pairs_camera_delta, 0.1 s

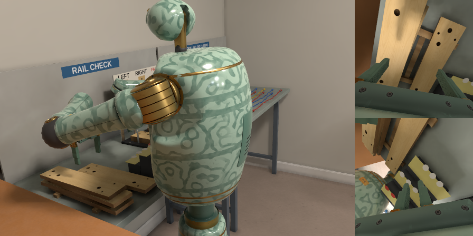R -216 48 1419, 26 93 -25, -29 33 90, 20. L -353 148 1228, 6 96 29, 42 -28 86, 110. Base. Camera 623, -6 -95 -29

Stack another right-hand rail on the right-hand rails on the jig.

R: position x=+12 y=+16 z=+37 rotation rx=-4.0 ry=-12.5 rz=-6.4 | L: position x=+24 y=+4 z=+27 rotation rx=+0.6 ry=+2.5 rz=+0.4 | base forward=+0 left=+0 turn_left=+0.0
